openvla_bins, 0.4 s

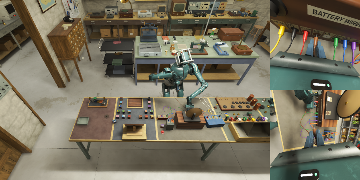R 550 -10 1846, 29 88 38, 21 33 -92, 11. L 754 327 1998, -1 100 6, -100 -1 3, 11. Base. Camera 2500, -2 -71 -71

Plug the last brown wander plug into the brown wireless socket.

128 128 128 128 128 128 1 128 130 126 128 128 128 0 128 128 128
